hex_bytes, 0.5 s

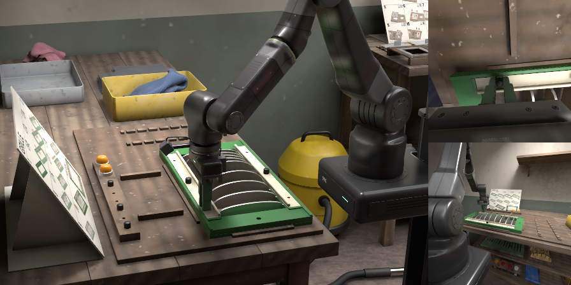R -17 715 1456, 0 100 1, -29 -1 96, 13. Base. Camera 1625, 0 36 93, 100 0 0

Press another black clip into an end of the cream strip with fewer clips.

7FE8017D5800800800C0C800800800
